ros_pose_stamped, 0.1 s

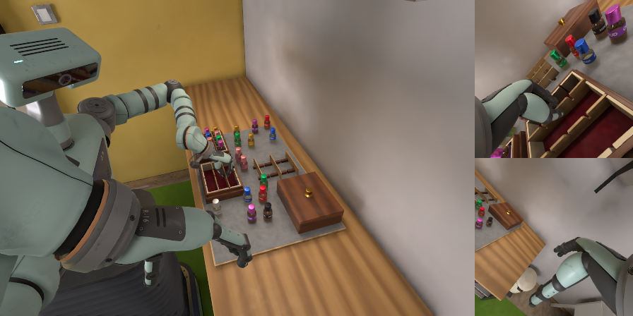R 336 -408 419, 0 0 -100, 100 0 0, 81, tips 13 -10 103, 18 89 104, 3 90 105. L 455 111 54, 0 0 -100, -100 5 0, 0, tips 13 -34 104, 17 -45 105, 4 -45 105. Base. Camera 360 -557 685, 16 75 -64, 96 -27 -7
right_pose: {position: {x: 0.3357, y: -0.4077, z: 0.4191}, orientation: {x: -0.707, y: -0.707, z: 0.000, w: 0.000}}
right_gripper: {position: 0.0806}
right_thumb: {thumb_x: 0.0126, thumb_y: -0.0103, thumb_z: 0.1033}
right_index: {index_x: 0.0178, index_y: 0.0890, index_z: 0.1043}
right_middle: {middle_x: 0.0034, middle_y: 0.0896, middle_z: 0.1053}
left_pose: {position: {x: 0.4552, y: 0.1113, z: 0.0537}, orientation: {x: -0.688, y: 0.726, z: -0.001, w: 0.001}}
left_gripper: {position: 0.0000}
left_thumb: {thumb_x: 0.0132, thumb_y: -0.0338, thumb_z: 0.1043}
left_index: {index_x: 0.0174, index_y: -0.0450, index_z: 0.1050}
left_middle: {middle_x: 0.0039, middle_y: -0.0449, middle_z: 0.1049}
base: {forward: 0.0000, left: 0.0000, turn_left: 0.000}

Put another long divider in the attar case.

right_pose: {position: {x: 0.3361, y: -0.4079, z: 0.4189}, orientation: {x: -0.707, y: -0.707, z: 0.000, w: 0.001}}
left_pose: {position: {x: 0.4558, y: 0.1119, z: 0.0487}, orientation: {x: -0.688, y: 0.726, z: -0.001, w: 0.001}}
left_thumb: {thumb_x: 0.0150, thumb_y: -0.0446, thumb_z: 0.1004}
left_index: {index_x: 0.0170, index_y: -0.0392, index_z: 0.1026}
left_middle: {middle_x: 0.0041, middle_y: -0.0413, middle_z: 0.1033}
base: {forward: 0.0000, left: -0.0002, turn_left: 0.000}
